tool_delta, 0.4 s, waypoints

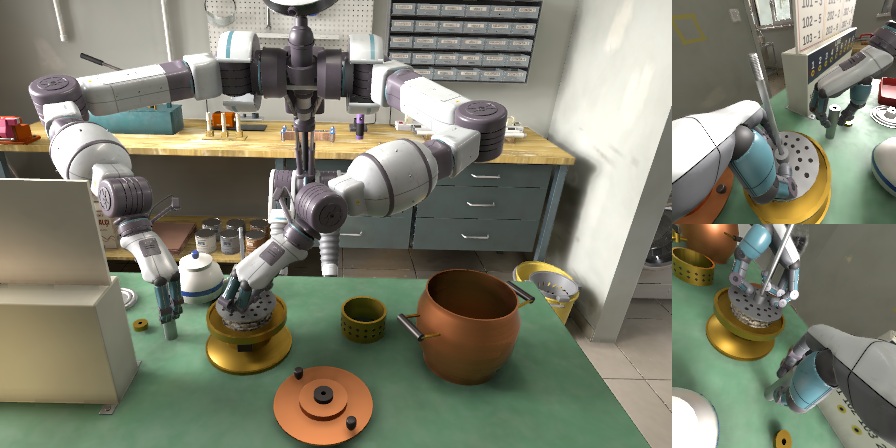R -342 588 789, 2 100 -1, 57 -2 -82, 15, tips 22 38 153, 30 74 154, 6 74 154. L -171 549 766, -31 93 21, 56 0 83, 21, tips 24 -30 134, 25 -87 135, 9 -55 93. Base. Camera 1482, 1 43 90, 100 -2 0

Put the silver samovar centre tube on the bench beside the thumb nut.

R500500500500500500503t500498500i500501500m500501500 L500500500500500500492t500495499i501507500m500500500 B500500500
